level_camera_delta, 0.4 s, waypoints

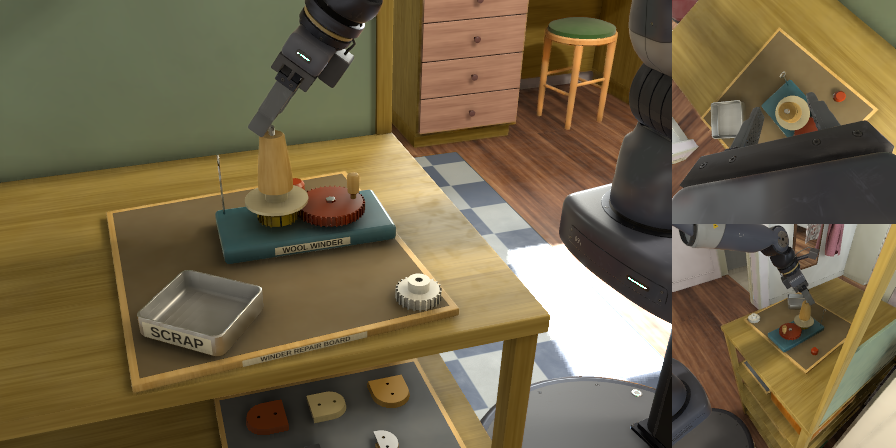R -86 316 819, -55 82 13, 22 0 97, 64. Base. Camera 499, -1 50 87, 100 2 0

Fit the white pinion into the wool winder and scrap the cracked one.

R498515500501500501496 B500500500
